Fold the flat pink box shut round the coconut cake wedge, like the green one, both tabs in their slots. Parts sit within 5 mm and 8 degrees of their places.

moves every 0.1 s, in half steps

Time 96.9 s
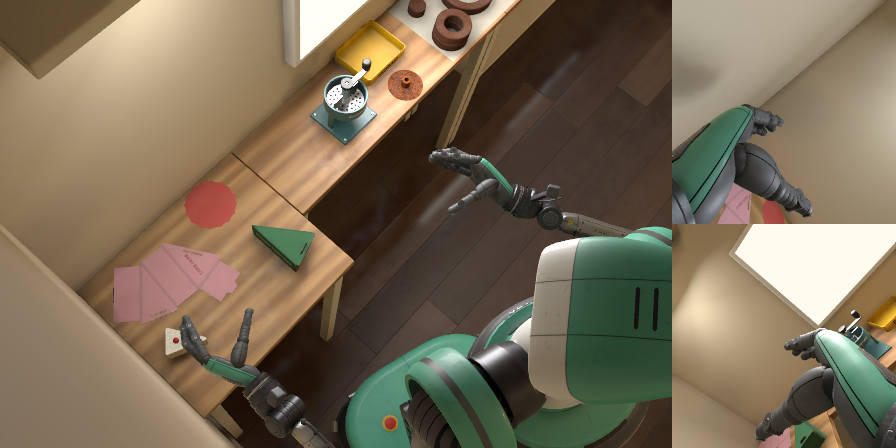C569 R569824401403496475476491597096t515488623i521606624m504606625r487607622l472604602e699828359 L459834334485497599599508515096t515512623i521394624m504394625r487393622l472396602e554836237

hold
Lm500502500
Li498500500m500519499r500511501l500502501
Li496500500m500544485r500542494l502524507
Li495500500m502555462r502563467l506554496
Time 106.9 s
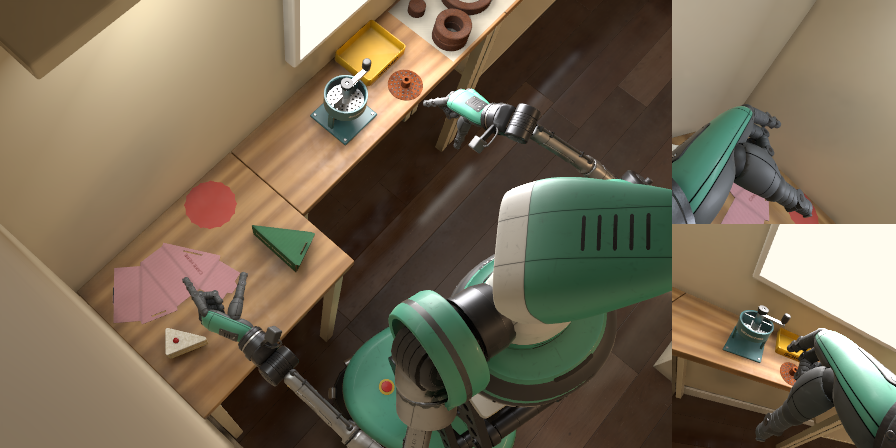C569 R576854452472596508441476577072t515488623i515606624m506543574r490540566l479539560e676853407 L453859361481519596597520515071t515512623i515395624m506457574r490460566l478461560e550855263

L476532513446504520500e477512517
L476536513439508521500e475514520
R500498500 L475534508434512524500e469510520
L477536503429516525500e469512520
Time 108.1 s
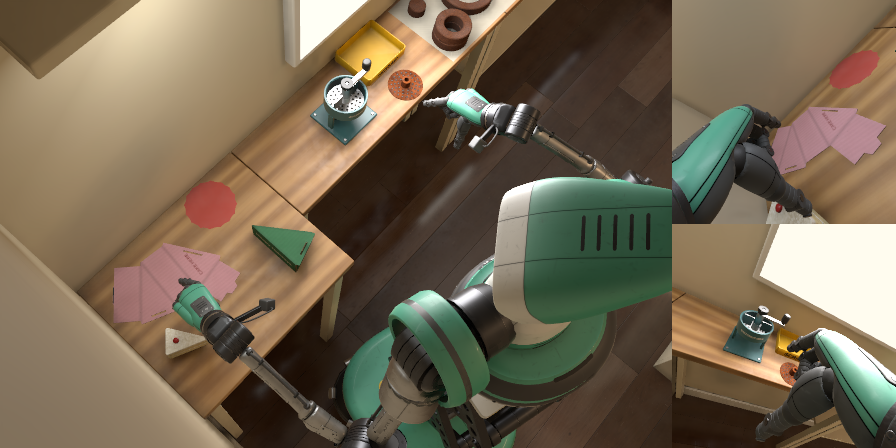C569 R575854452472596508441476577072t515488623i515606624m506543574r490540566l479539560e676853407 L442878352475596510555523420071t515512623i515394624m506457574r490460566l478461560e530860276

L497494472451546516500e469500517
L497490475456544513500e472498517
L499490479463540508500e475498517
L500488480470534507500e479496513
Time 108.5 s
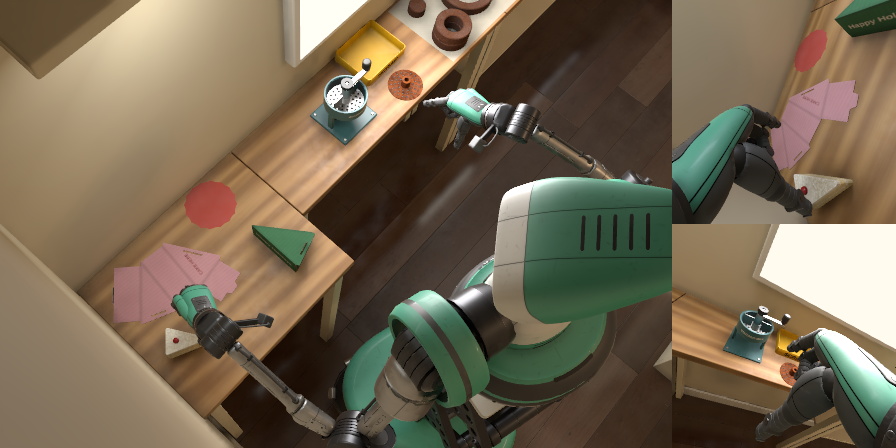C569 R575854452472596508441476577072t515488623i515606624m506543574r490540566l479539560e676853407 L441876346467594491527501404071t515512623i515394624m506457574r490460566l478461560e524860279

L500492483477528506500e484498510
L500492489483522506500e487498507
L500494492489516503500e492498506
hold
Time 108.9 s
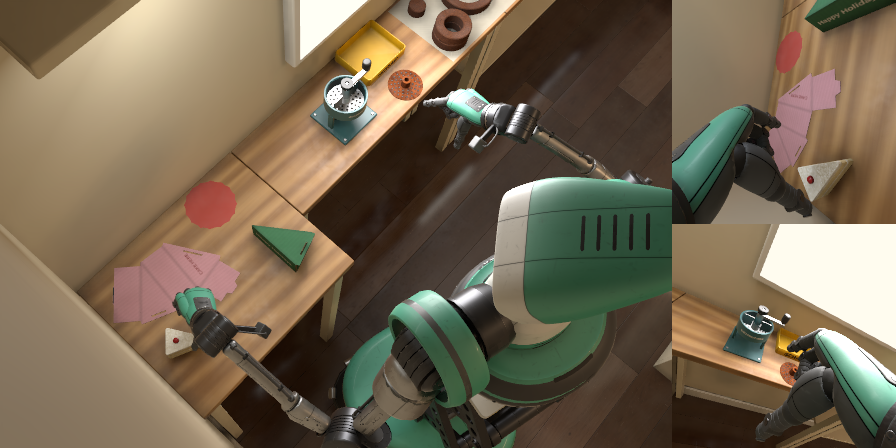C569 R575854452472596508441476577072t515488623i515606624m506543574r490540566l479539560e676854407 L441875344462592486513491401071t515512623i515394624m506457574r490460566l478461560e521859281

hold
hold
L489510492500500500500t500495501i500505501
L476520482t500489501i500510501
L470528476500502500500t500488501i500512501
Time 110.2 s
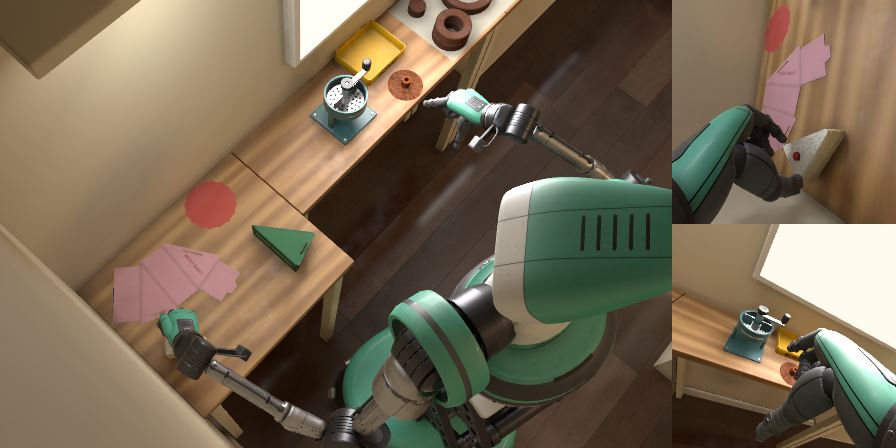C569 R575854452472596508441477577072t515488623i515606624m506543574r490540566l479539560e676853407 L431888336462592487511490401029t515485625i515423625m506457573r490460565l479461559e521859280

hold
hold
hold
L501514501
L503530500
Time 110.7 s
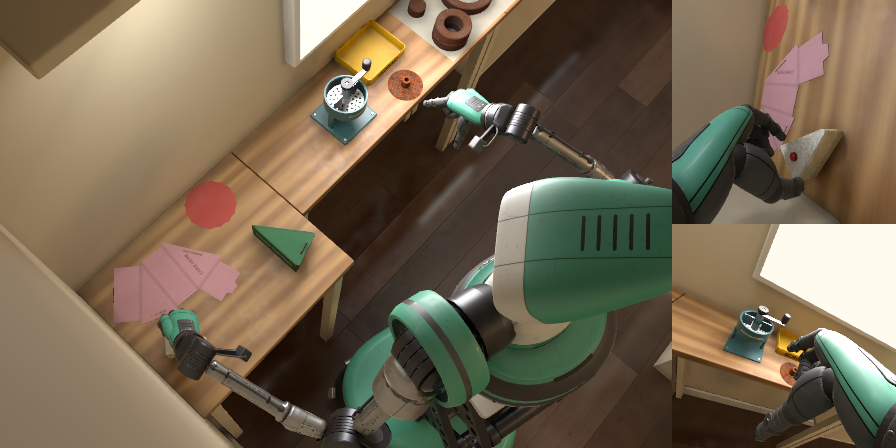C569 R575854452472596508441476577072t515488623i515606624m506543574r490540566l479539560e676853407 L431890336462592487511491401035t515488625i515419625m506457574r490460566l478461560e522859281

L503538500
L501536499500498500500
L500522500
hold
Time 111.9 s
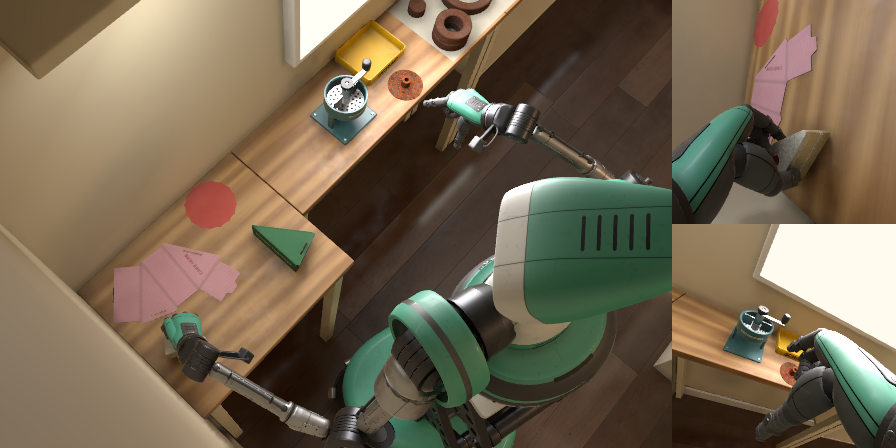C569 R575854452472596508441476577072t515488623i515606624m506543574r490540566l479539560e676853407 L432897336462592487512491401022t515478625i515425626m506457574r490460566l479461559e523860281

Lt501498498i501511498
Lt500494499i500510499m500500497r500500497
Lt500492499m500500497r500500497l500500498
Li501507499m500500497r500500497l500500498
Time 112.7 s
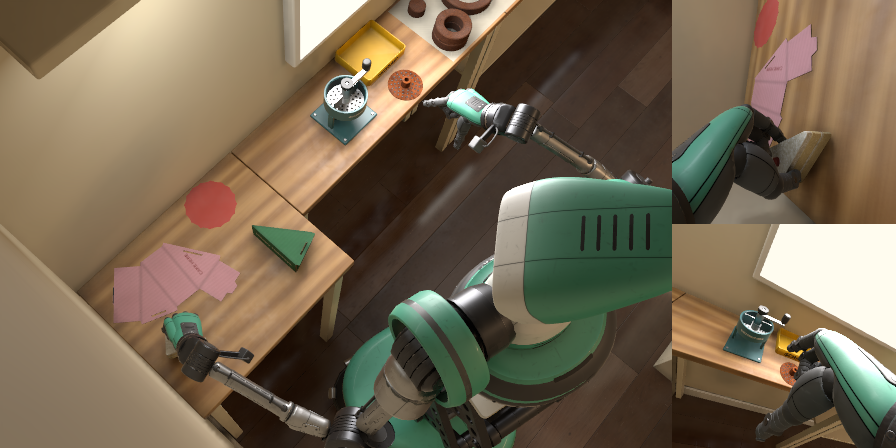C569 R575854452472596508441477577072t515488623i515606624m506543574r490540566l479539560e676853407 L432896336462592487512491401020t515478624i515429626m506457566r490460559l479460554e523860281

L504460521500496500500
L507454547500488500500
L511462571500482500500t500493499i501507499m500500499r499499499e486510540
L514478591500472500500e489518557
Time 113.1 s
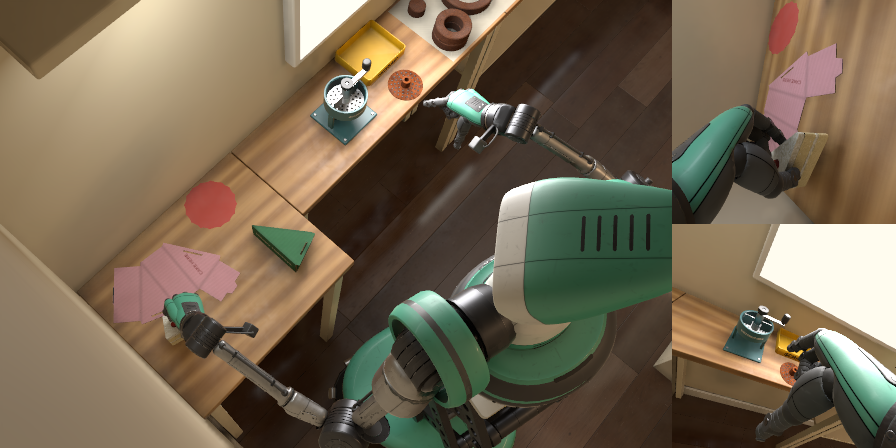C569 R575854451472596508441476577072t515488623i515606624m506543574r490540566l479539560e676853407 L434888347464592483522490403017t515476624i516432625m506456565r490459558l478459553e521861285

L517492599500466500500e493520569
L517498602500462500500r500499500
L518498603500462500500
L518500603500462500500
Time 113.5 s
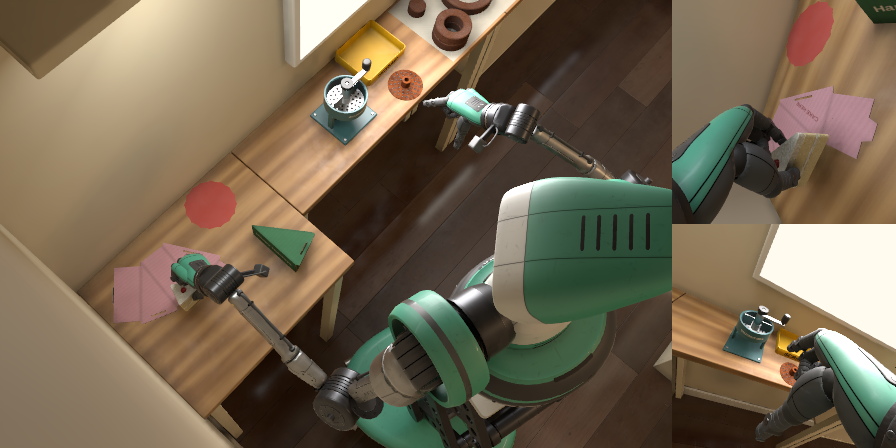C569 R575854452472596508441476577072t515488623i515606624m506543574r490540566l479539560e676854407 L437888367470592474547490412017t515476624i516432626m506456565r490458557l478459553e519864301

L517500602499462501500
L517500602499462501500t500493499i500507499
L517500602501462501500
L517500602501462501500
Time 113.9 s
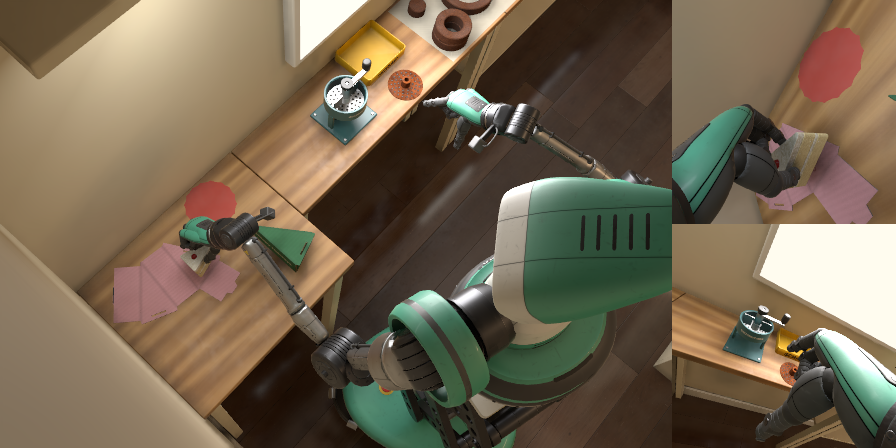C569 R575854452472596508441477577072t515488623i515606624m506543574r490540566l479539560e676854407 L441888388478592466569490428016t515475624i515432626m506456564r490458558l478459553e518864321

L518500603500462500500e492470599
L518500603500462500500e482456592
L516502598500464503500e473446583
L513510583500470503500e472444568
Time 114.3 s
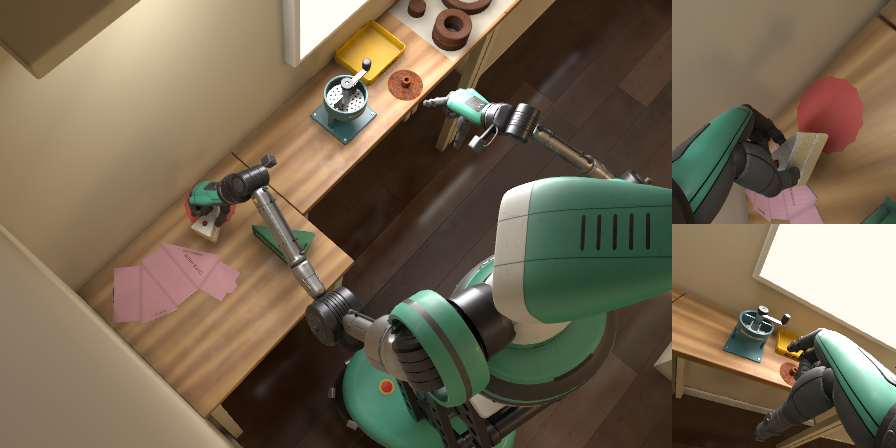C569 R575854452472596508441476577072t515488623i515606624m506543574r490540566l479539560e676853407 L444889409487591461585490449016t515475624i515432626m506456564r490458558l478459553e515855340

L510522566500478500500e476448552
L507530547501484499500e484460541
L506532534503490500500e496470533
L504528518
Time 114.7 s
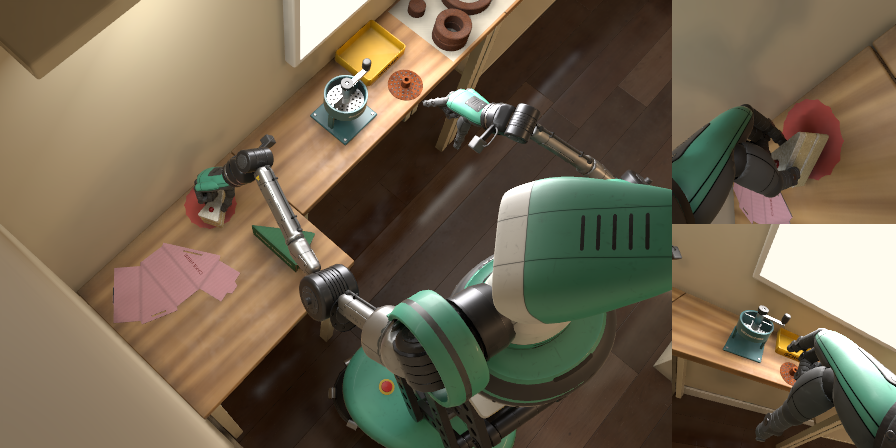C569 R575854452472596508441477577072t515488623i515606624m506543574r490540566l479539560e676854407 L446895418491591460590490458016t515475624i515432626m506456564r490458558l478459553e511846350

L503522506
L501514499
Lt501495499i501504499
Lt500498500i500501500
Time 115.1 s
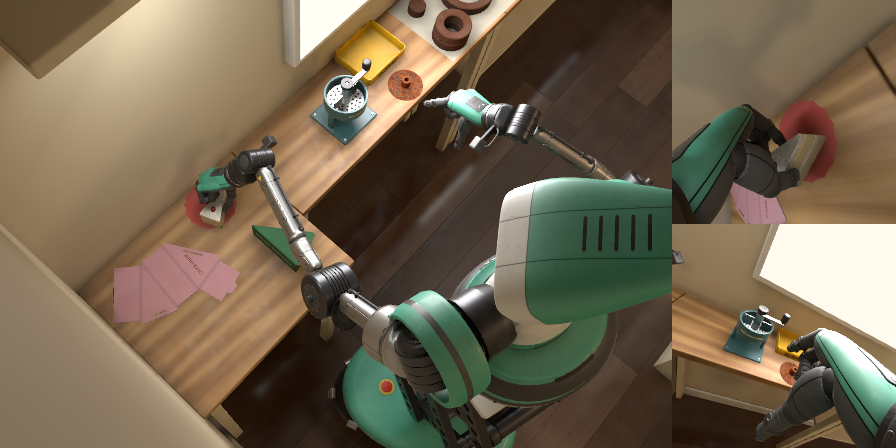C569 R576854451472596508441476577072t515488623i515606624m506543574r490540566l479539560e676853407 L446896418491592461590491458016t514476624i515434625m506456564r490458558l478459553e512846351

Lt501500500i500499500
L499506499t501500500i500497500
Lt501501500i500497500
Lt500502500i500497500
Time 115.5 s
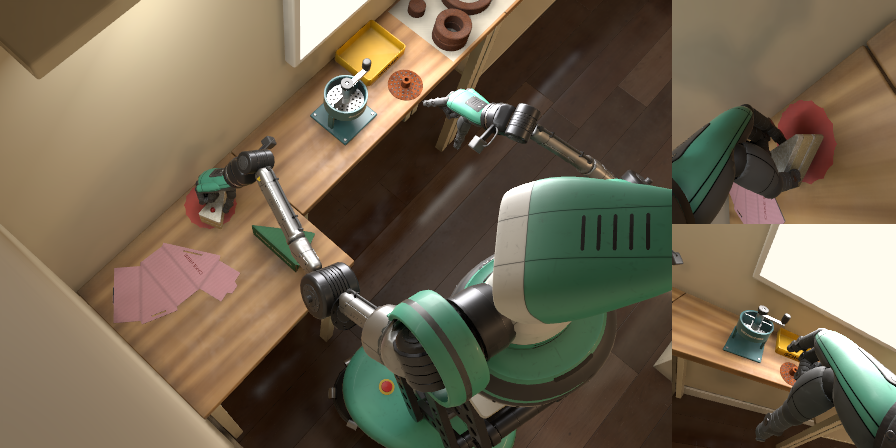C569 R575854452472596507441477577072t515488623i515606624m506543574r490540566l479539560e676853407 L446897418491592461590491458019t515478625i515431626m506456564r490458558l478459553e512846351

Lt500505500i500493500m500500502r500501501l500500501
Lt500511500i500489500m500501505r500500503l500501504
Lt500508500m500500506r500500504l500501503
Lt500504500m500500506r500500504l500500503
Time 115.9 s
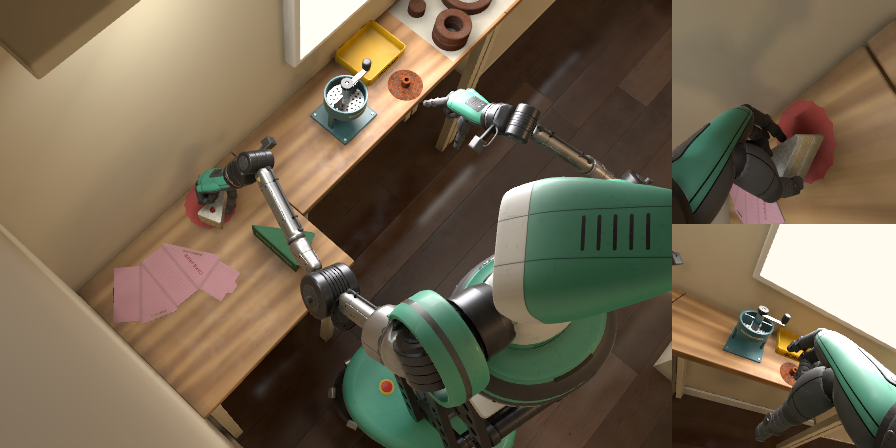C569 R575854452472596508441477577072t515488623i515606624m506543574r490540566l479539560e676853407 L446897418491592461590491458033t515487625i515421626m506456570r490458561l478460556e512846351

Lm500500505r500500503l500500502
hold
Lr500500502l501500502
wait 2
L501472501r500501501l500501501
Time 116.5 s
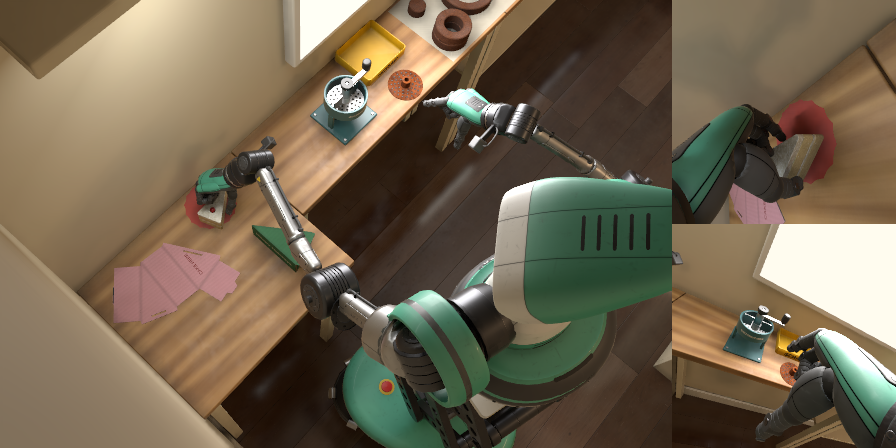C569 R575854452472596508441477577072t515488623i515606624m506543574r490540566l479539560e676853407 L446897418491592461590491458033t515487625i515420626m506457574r490458564l479460559e512846351

L507444501
L524420501503504500500r500501501
L545416500508510500500r500501501
L568418500511518500500
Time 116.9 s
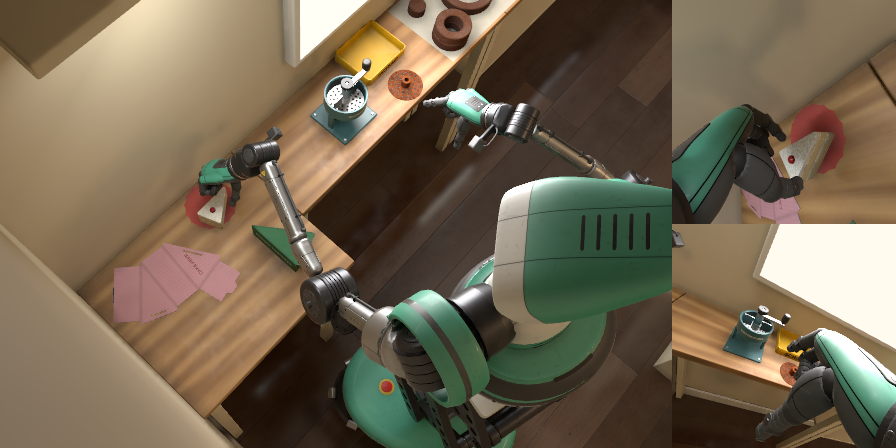C569 R575854452472596507441477577072t515488623i515606624m506543574r490540566l479539560e676853407 L451883419490593464589492455033t515487625i515420626m506457574r490459566l478461559e512848348

L586430501514522500500
L602450503520528500500
L616468503524534499500
L622480503525536500500
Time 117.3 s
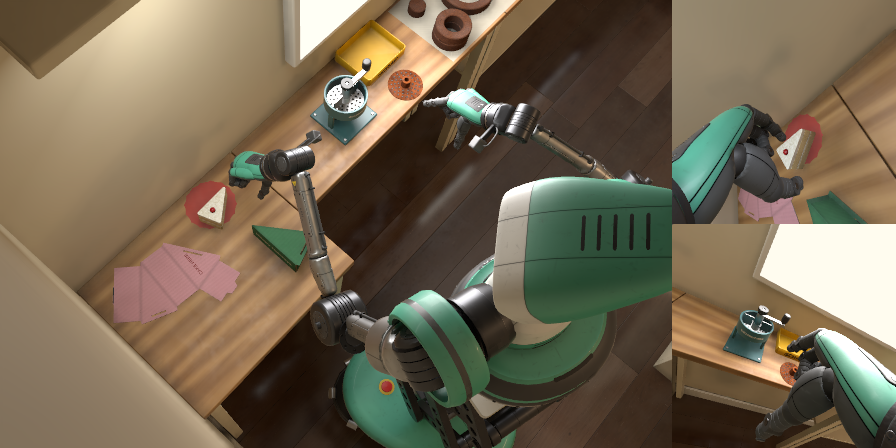C569 R575854452472596507441477577072t515488623i515606624m506543574r490540566l479539560e676853407 L470872420483597480578500438033t515487625i515420626m506457574r490460566l478461559e518858338

L624484503527536499500
L624486503527536499500e535536442
L623486504527538499500
L622486503525538500500
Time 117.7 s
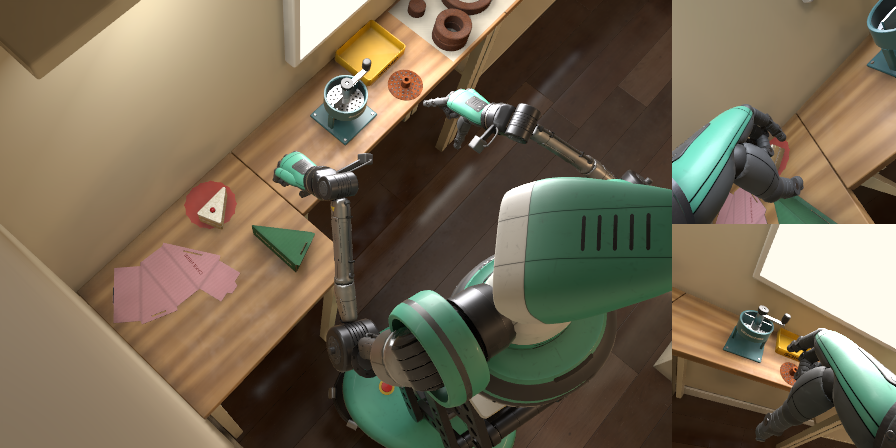C569 R576854452472596507441477577072t515488623i515606624m506543574r490540566l479539560e676854407 L495869421481598503560514421033t515487625i515420626m506457574r490460566l478461559e526866326

L622486503525536500500
L622486503527536499500
L620486504527536499500
L620486504525536500500
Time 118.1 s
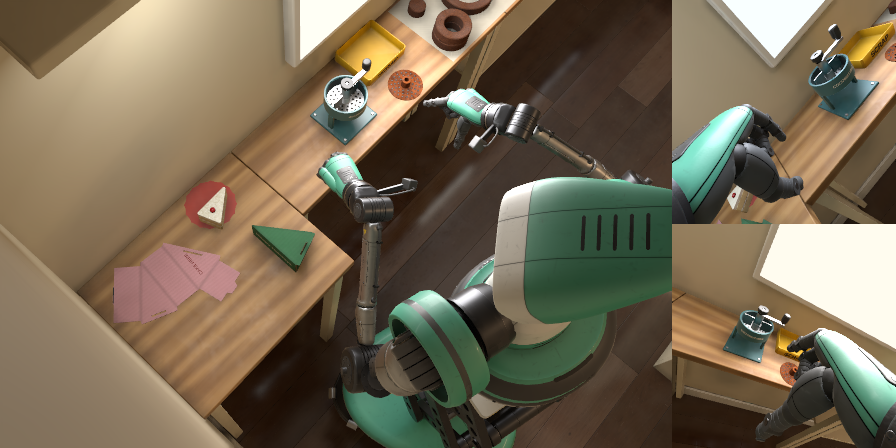C569 R576854452472596507441477577072t515488623i515606624m506543574r490540566l479539560e676853407 L520866423484595526538530413033t515487625i515420626m506457574r490460566l478461559e533870315

L612488504524534499500
L572492501516522499500
L528498500507510499500
hold
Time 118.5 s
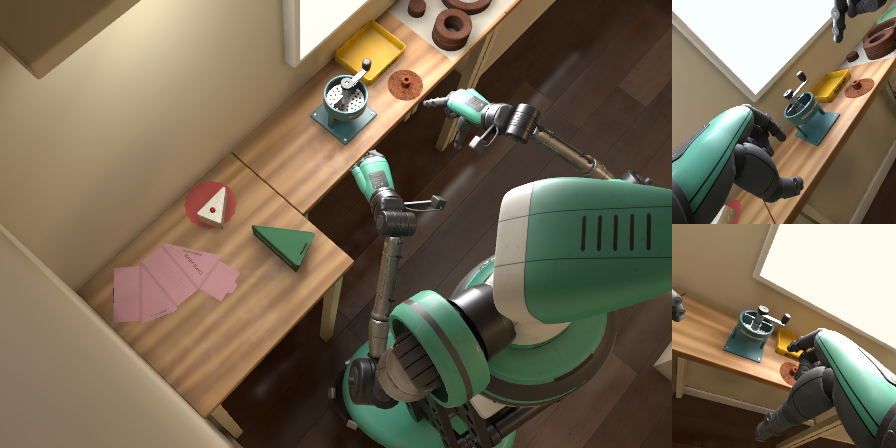C569 R576854452472596508441476577072t515488623i515606624m506543574r490540566l479539560e676853407 L536864424489591539524541412033t515487625i515420626m506457574r490460566l478461559e536871310

hold
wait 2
Lt500501500i499499500
Lt500506501i499492501
Lt500515500i499484500
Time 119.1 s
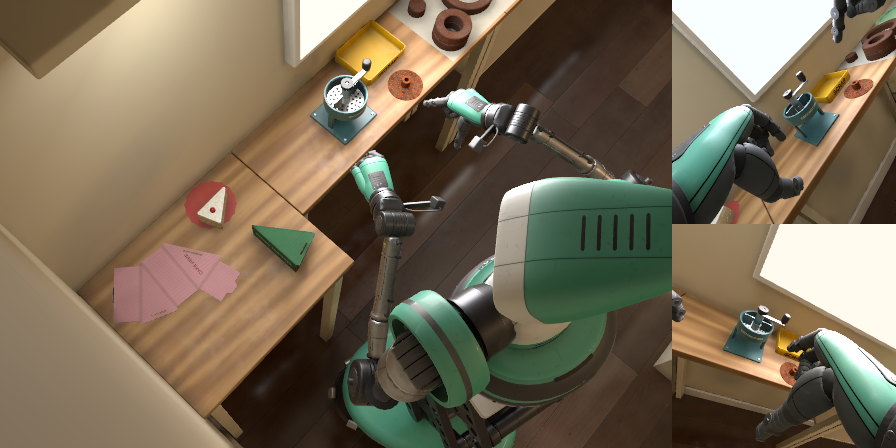C569 R576854452472596508441476577072t515488623i515606624m506543574r490540566l479539560e676853407 L536864424490591539524540412036t515488625i515417626m506457574r490460566l478461559e535871310

Lt500521499i500479498
Lt501519498i501484498
Li501490498
hold
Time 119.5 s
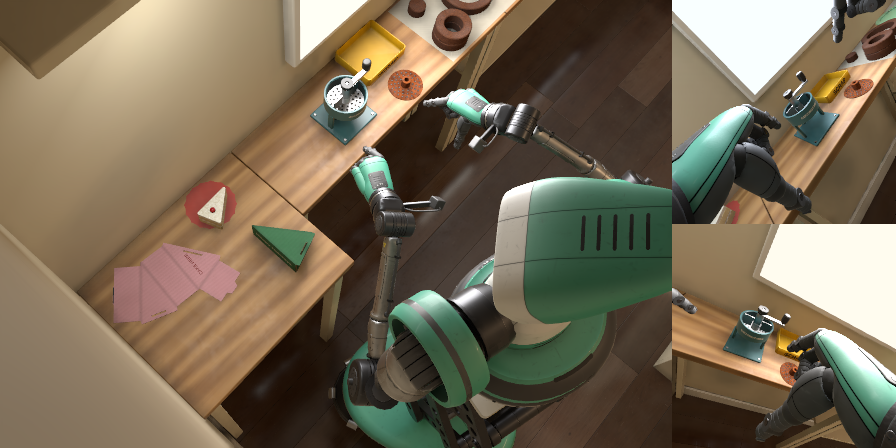C569 R576854452472596508441477577072t515488623i515606624m506543574r490540566l479539560e676853407 L536864424490591539524540412069t515511624i515395624m506457574r490460566l478461559e535871310

hold
Lt500501500
B500500502
B500500508
B500500517
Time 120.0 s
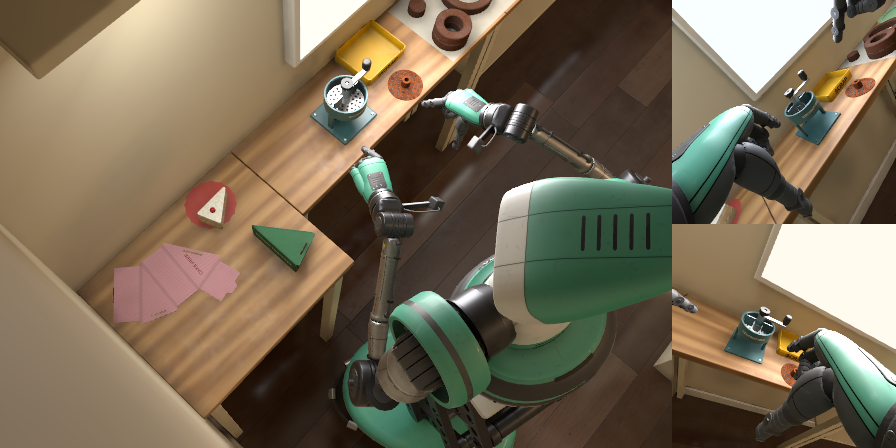C569 R574854451472596507440476576072t515488623i515606624m506543574r490540566l479539560e676853408 L535864423489591539525540412072t515513623i515394624m506457574r490460566l478461559e535871309

B501500528
B501500537
B501500546
B500500553
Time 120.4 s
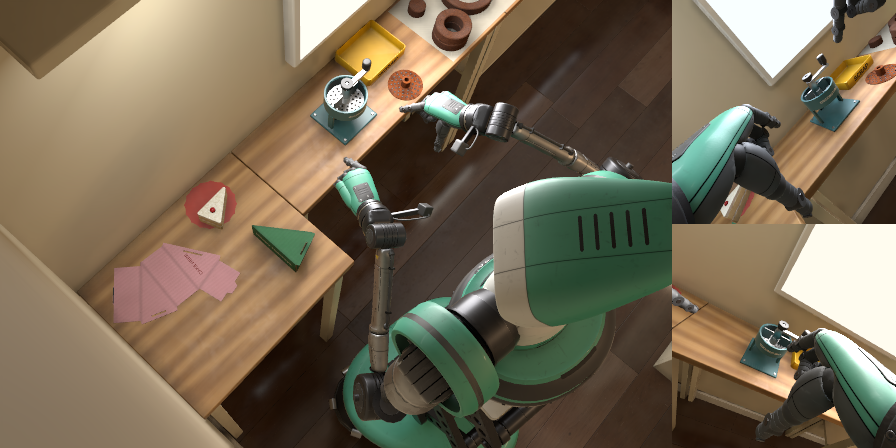C569 R561854448471596504432477569072t515488623i515606624m506543574r490540566l479539560e668853415 L525864415485591537535540415072t515512623i515394624m506457574r490460566l478461559e538871303

B500499561
B500499567
B501500573
B501500578
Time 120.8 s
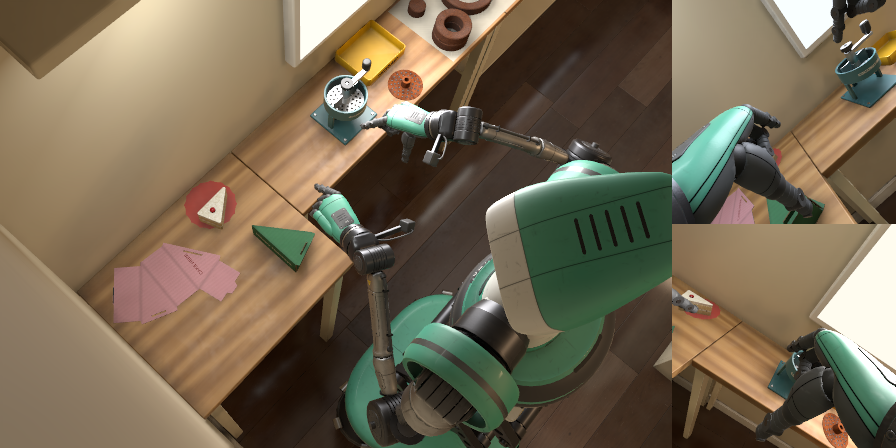C569 R540854438471596498419476554072t515488623i515606624m506543574r490540566l479539560e652853426 L511864399478591534550541424072t515512623i515394624m506457574r490460566l478461559e545871292

B501500582
B501500585
B501500586
B501499586
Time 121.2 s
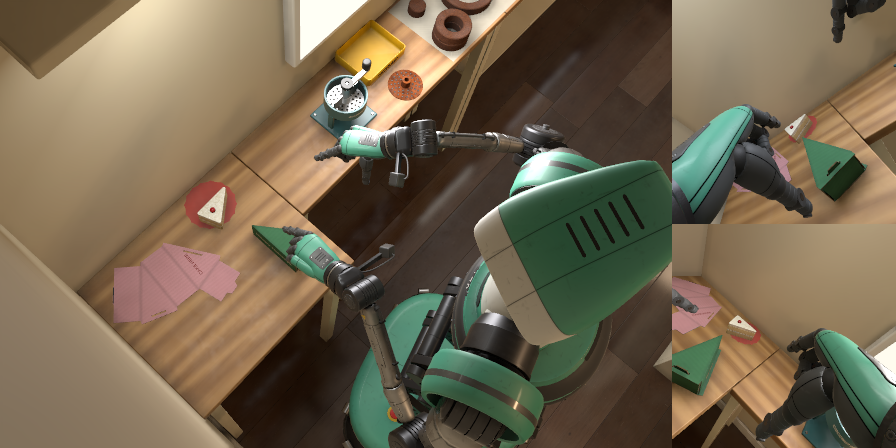C569 R516854420472596491409477533072t515488623i515606624m506543574r490540566l479539560e628853436 L498864376470591527567540438072t515512623i515394624m506457574r490460566l478461559e557871280

B501499585
B501500584
B501500581
B501500577
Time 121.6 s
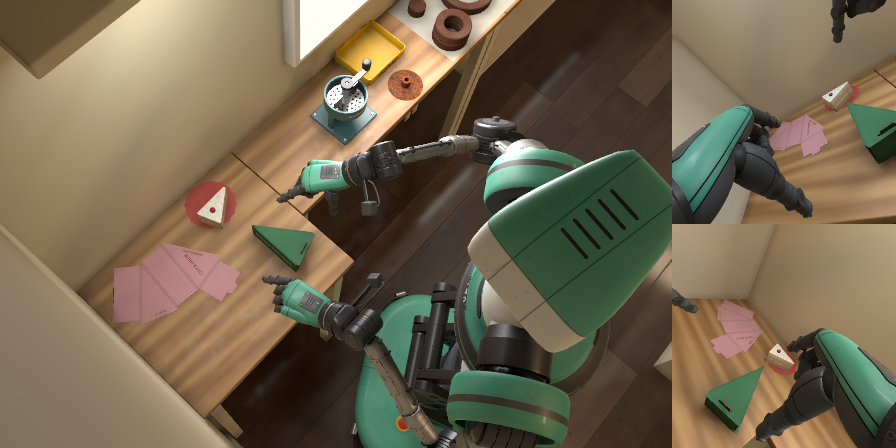C569 R498854398475596485403477511072t515488623i515606624m506543574r490540566l479539560e603853440 L491864350465591520580540456072t515512623i515394624m506457574r490460566l478461559e571871271

B501500572
B501500566
B501499559
B500499552
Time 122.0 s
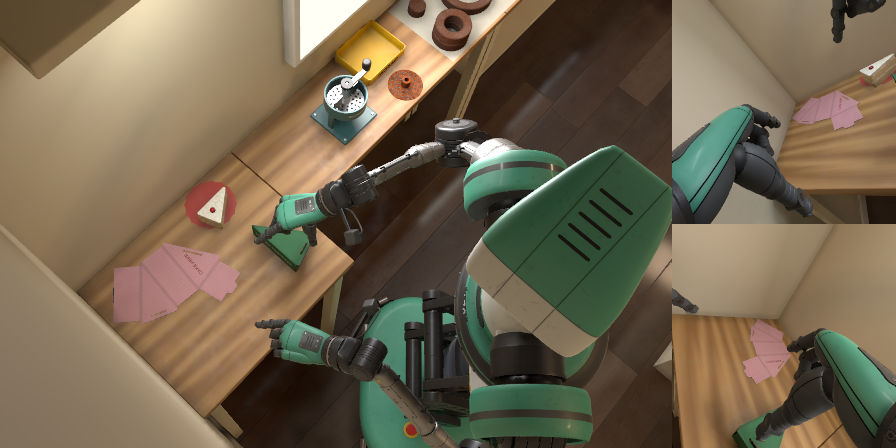C569 R488854378478596481403477493072t515488623i515606624m506543574r490540566l479539560e582853439 L489864330462591513587540471072t515512623i515394624m506457574r490460566l478461559e584871267

B500500544
B500500534
B501500525
B500500515
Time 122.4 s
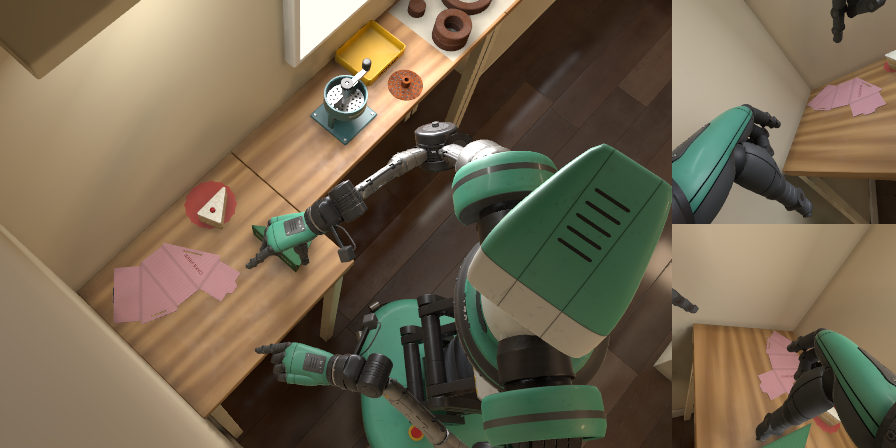C569 R485854368480596479404477484072t515488623i515606624m506543574r490540566l479539560e572853436 L491864320461591509589541480072t515512623i515394624m506457574r490460566l478461559e591871266

hold
hold
R496502501 B500500500
R465524510501504496500t500501500i500499500
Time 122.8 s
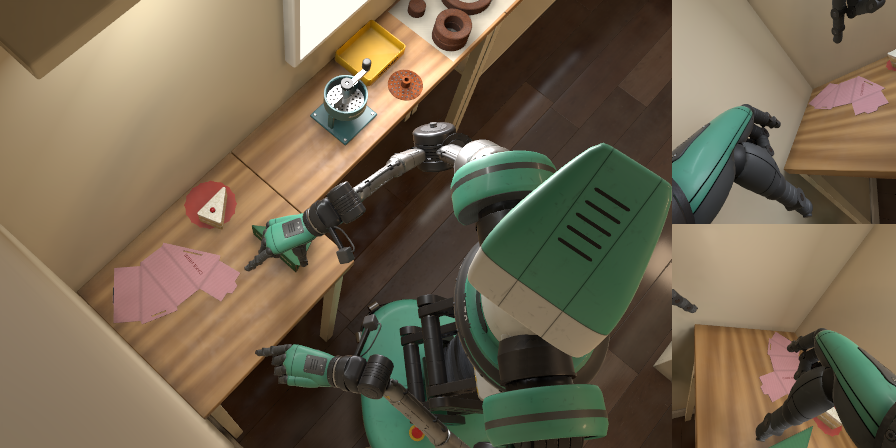C569 R484855367480596479404477483072t515488623i515605624m506543574r490540566l479539560e571853436 L491864320460591509589541480072t515512623i515394624m506457574r490460566l478461559e592871266

R428548518506506492500t500509502i500492502m500500499r500500499l500501499
R408562524507508490500t500502500i500499500m500500501r501500500
R407564525507508490500t500501500i500499500r500500501
R408562527507508490500t500498500i500502500m500500501r500500501l500500501
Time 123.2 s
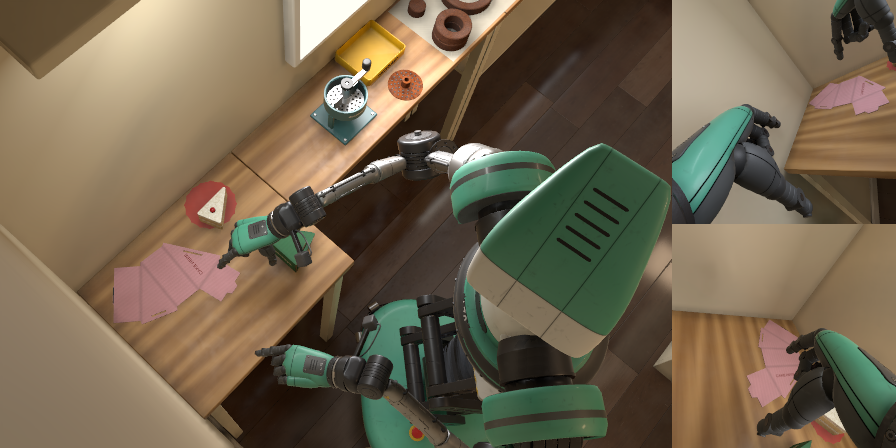C569 R466868372487598484402485488066t515491624i516602624m506543575r490540566l479539559e562854431 L490864319461591509589540480072t515512623i515394624m506457574r490460566l478461559e592871266

R408562527506508492500
R407562525506508492500
R407564525506508492500
R407562525507510490500
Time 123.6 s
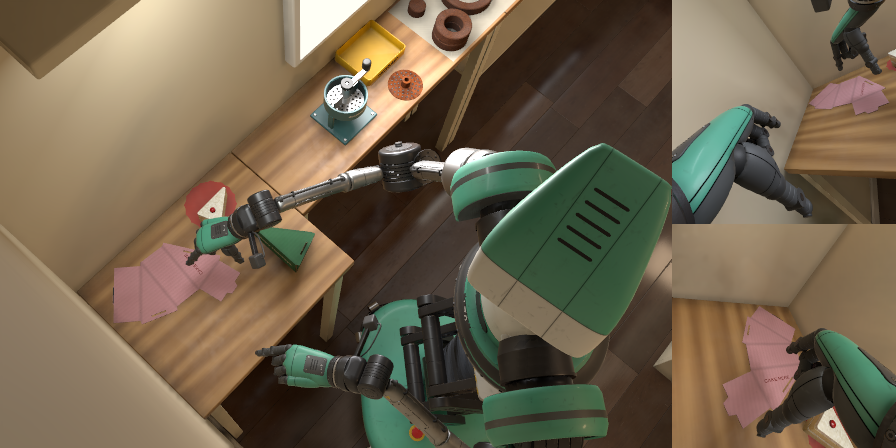C569 R447881378494599488401493493067t515491624i515603625m506543575r490540567l478539560e551852423 L491864319460591509589541480072t515512623i515394624m506457574r490460566l478461559e592871266

R407564525507510490500
R407562525506508492500
R414558524507508493500
R445536516
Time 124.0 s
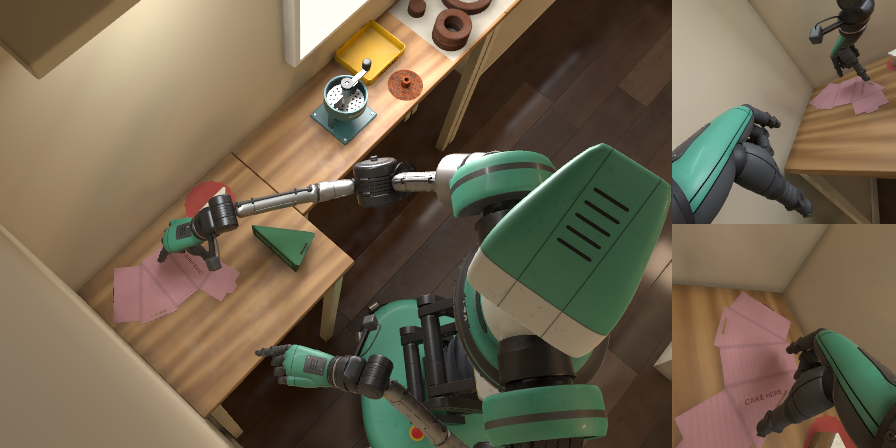C569 R430893383501600492400500498067t515491624i515603625m506543575r490540567l478539560e537846411 L491864319460591509589540480072t515512623i515394624m506457574r490460566l478461559e592871266

R477514506503502500500
hold
hold
hold
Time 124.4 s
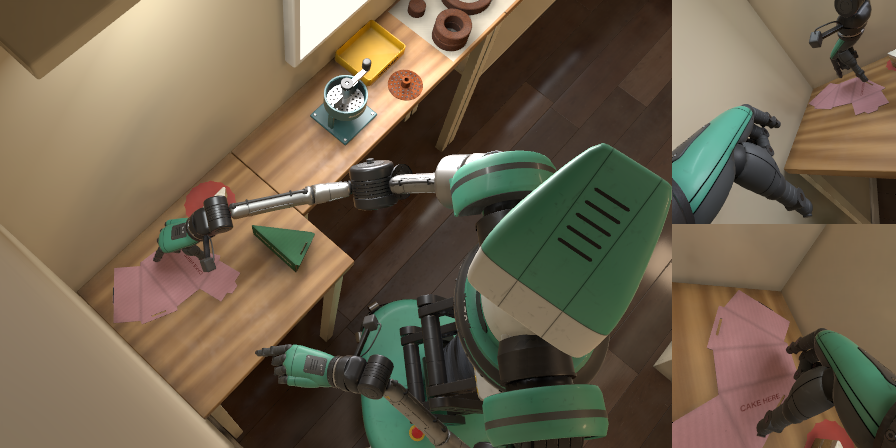C569 R428894383500600493400500498067t515491624i515603625m506543575r490540567l478539560e535844408 L491864319460591509589541480072t515512623i515394624m506457574r490460566l478461559e592871266

hold
R497520506
R493538510
R493542510
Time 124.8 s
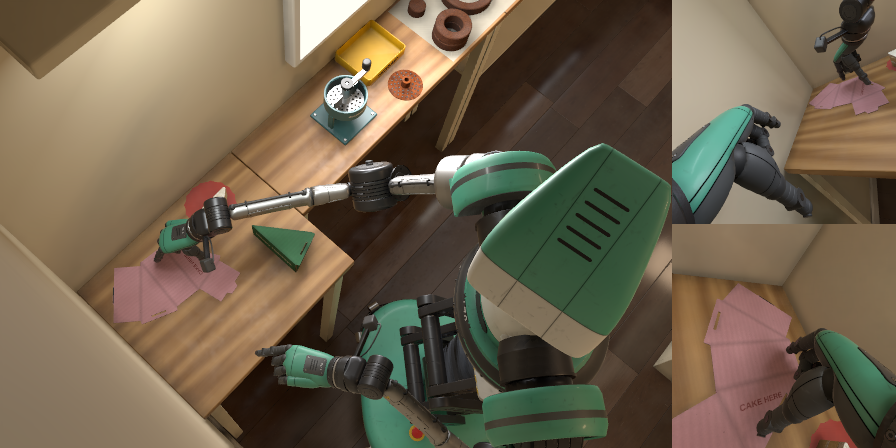C569 R427899385500600493400500498067t515491624i515603625m506543575r490540567l478539560e534844407 L491864319461591509589540480072t515512623i515394624m506457574r490460566l478461559e592871266

R496532504
R497524503
R500520500
R500510500
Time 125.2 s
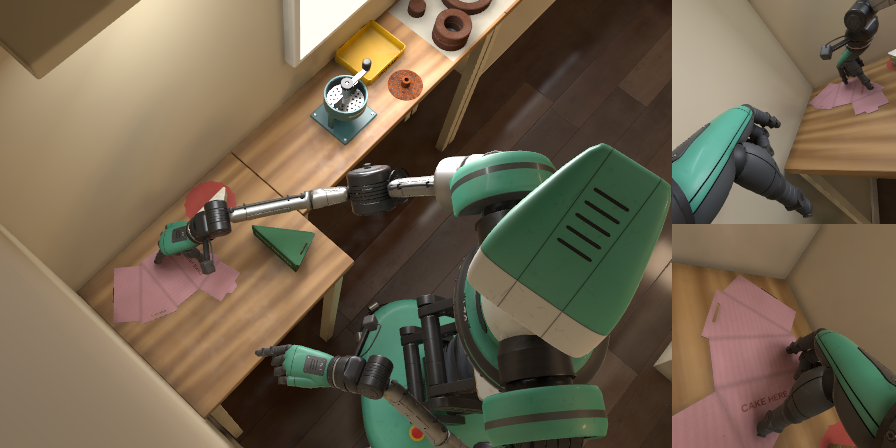C569 R427903385500600493400500498067t515491624i515603625m506543575r490540567l478539560e534844405 L491864319461591509589540480072t515512623i515394624m506457574r490460566l478461559e592871266

hold
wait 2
R500506500i499500500
R500508500
hold
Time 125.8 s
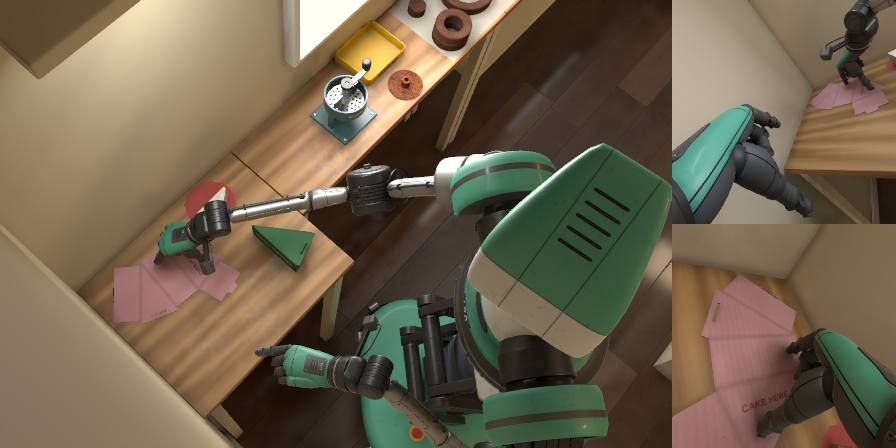C569 R427904385500600493400500498068t515490624i515603625m506543575r490540567l478539560e533844405 L491864319460591509589541480072t515512623i515394624m506457574r490460566l478461559e592871266

R503508500
R508508497
R514508494500498500500
R521508487500494500500
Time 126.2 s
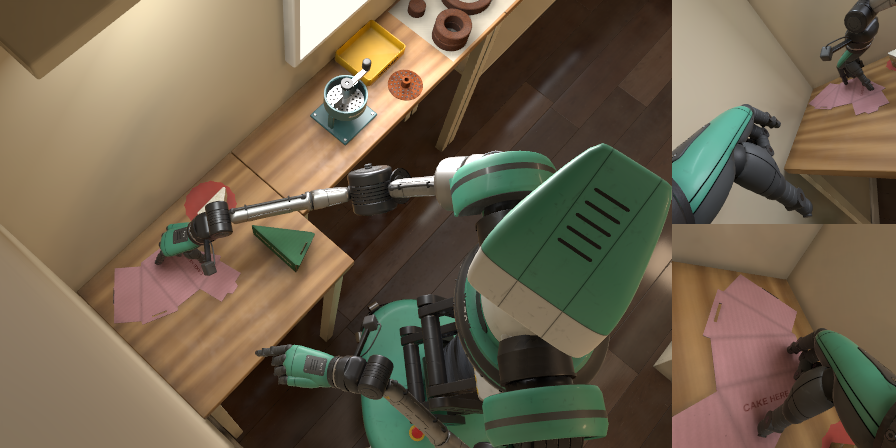C569 R428904384500600493400500498067t514491624i514603624m506543575r490540567l478539560e534845405 L491864319461591509589540480072t515512623i515394624m506457574r490460566l478461559e592871266

R530508482500490500500i501499501
R538508476500488500500
R544508473500486500500i501498501
R545508469500486500500t502500500
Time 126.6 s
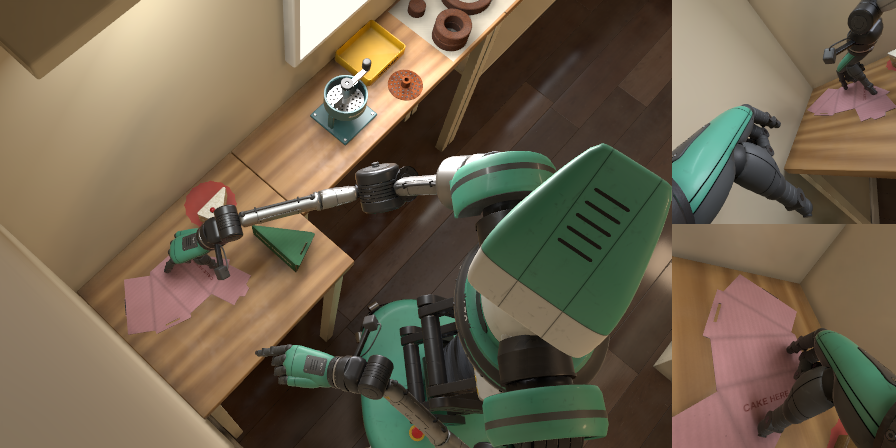C569 R434904380500600493401500490067t514491624i515603625m506543575r490540567l478539560e539849409 L491864319461591509589540480072t515512623i515394624m506457574r490460566l478461559e592871266

R545508469500486500500
R547508470500486500500
R547508470499486499500t503499500
R541508473499486499500
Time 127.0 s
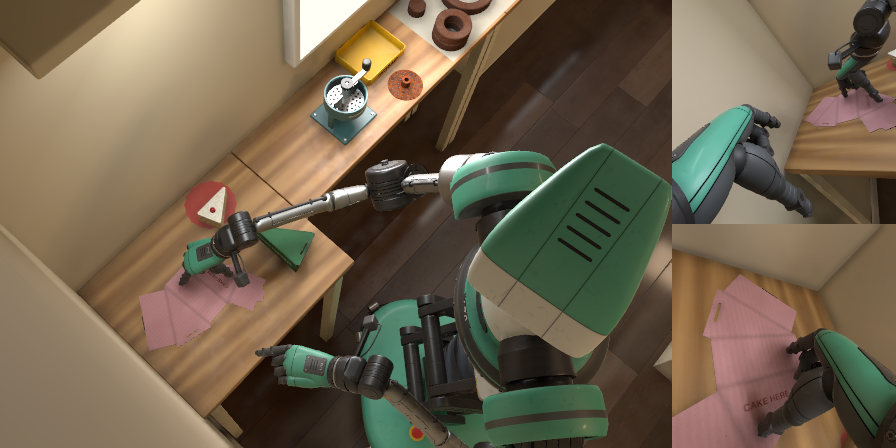C569 R443904374501600493402500480067t514491624i515602625m506543575r490540567l478539560e545853412 L491864319460591509589540480072t515512623i515394624m506457574r490460566l478461559e592871266

R535508476500488500500
R528508480500492500500
R521508487500494500500
R513508493i500499500
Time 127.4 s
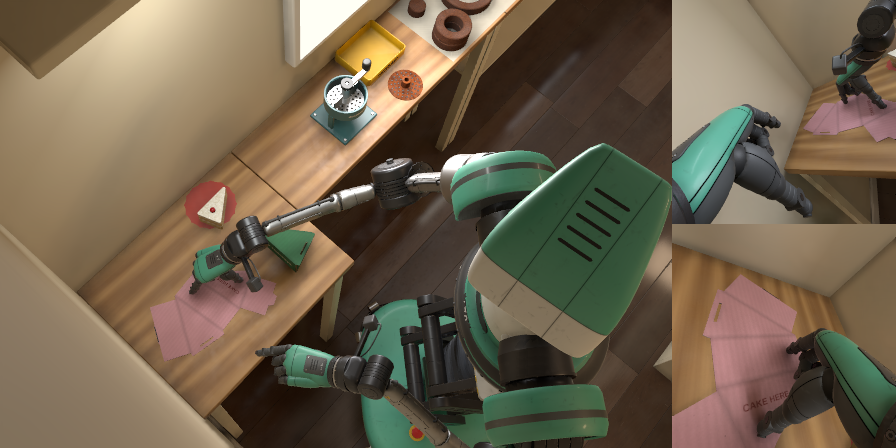C569 R448904370501600493403499474067t515491624i515602625m506543575r490540567l478539560e548855414 L491864319460591509589541480072t515512623i515394624m506457574r490460566l478461559e592871266

hold
hold
hold
R508508497500498500500
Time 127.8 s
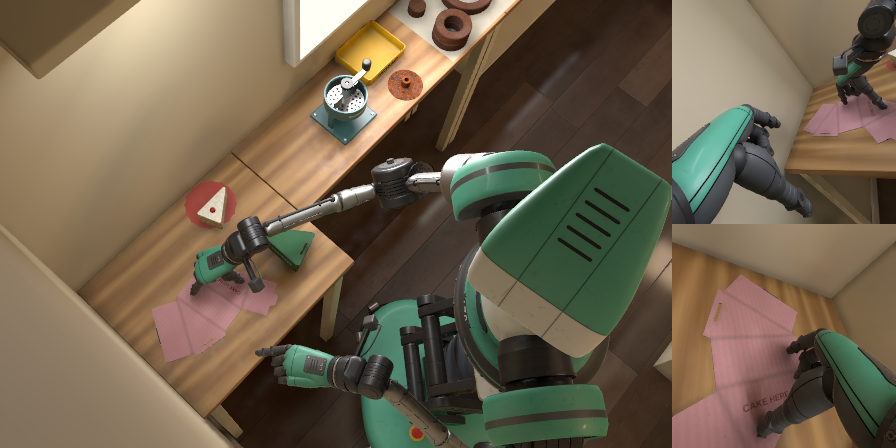C569 R448904370501600493404500473067t515491624i515602625m506543575r490540567l478539560e548855414 L491864319460591509589540480072t515512623i515394624m506457574r490460566l478461559e592871266

R514508492500494500500t502501500
R520508486500492500500
R524508482500488500500
R531508475499486499500t503501500i500499500
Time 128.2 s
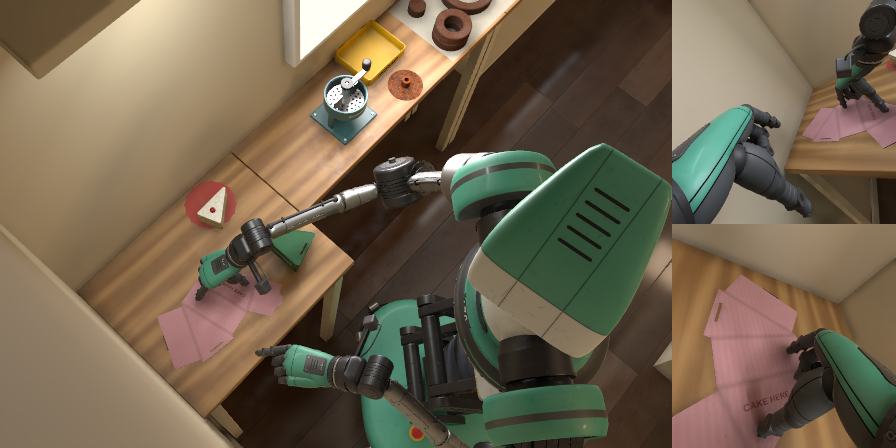C569 R452904367502600494406500467067t514491624i515602625m506543575r490540567l478539560e550855415 L491864319460591509589541480072t515512623i515394624m506457574r490460566l478461559e592871266

R535508470499484499500
R538508467500482500500
R538508467500480500500
R538508467500482500500t503503501i501497501
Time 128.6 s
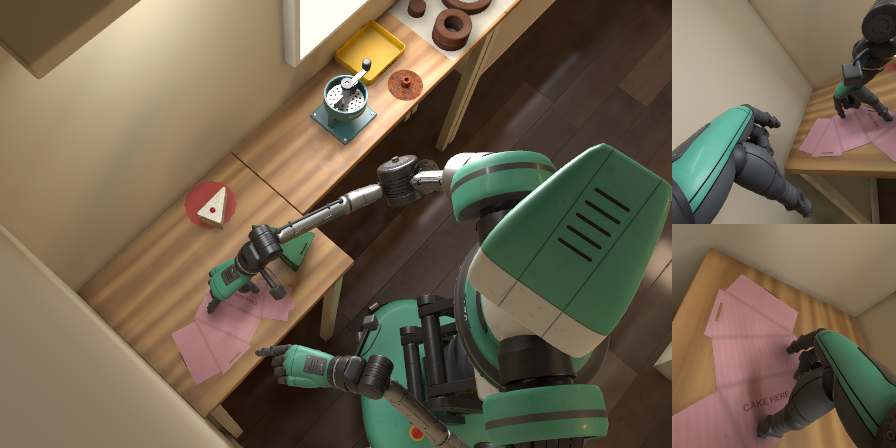C569 R459904361503600494411500455068t515490623i515602624m506543575r490540567l478539560e552856416 L491864319460591509589541480072t515512623i515394624m506457574r490460566l478461559e592871266

R540508469500482500500t503504501i501496502
R540508469499482499500t504505501i501494502
R540508469499482499500i501493502
R535508470499482499500e508500508
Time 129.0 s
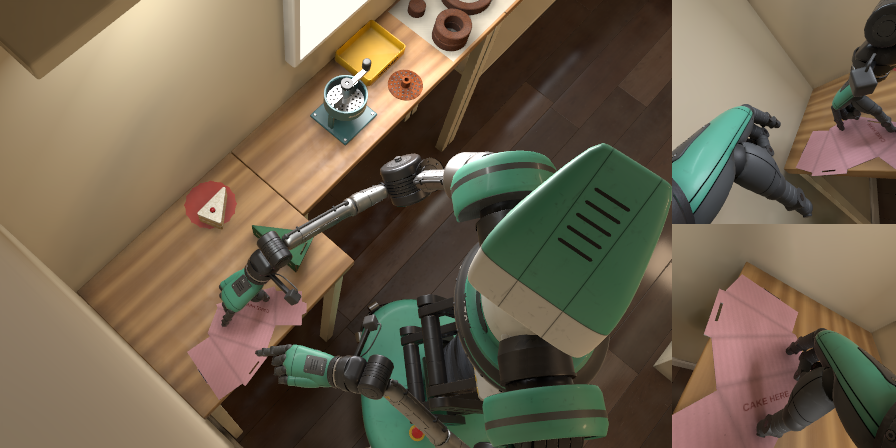C569 R466904355504600494417500444066t516491623i515600625m506543575r490540567l478539560e554857417 L491864319460591509589541480072t515512623i515394624m506457574r490460566l478461559e592871266

R531508475500486500500i501494501
R524508482500490500500i501494501
R518508487500492500500t502504501i501494501
R513510493
